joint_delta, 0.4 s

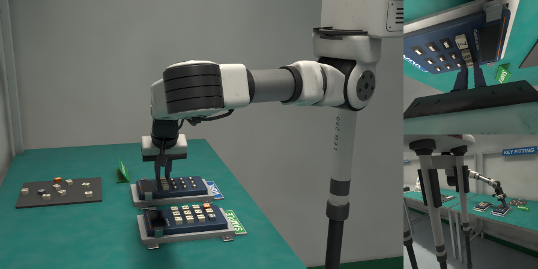R joints -19 95 107 123 -81 -47 -8, 532 -354 49, -6 -45 -89, 99 -13 0, 14. Torso joints 655. Base. Camera 844 863 508, -32 -91 -27, -94 33 0

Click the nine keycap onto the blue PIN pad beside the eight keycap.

R499500499500498501502515 B500500500
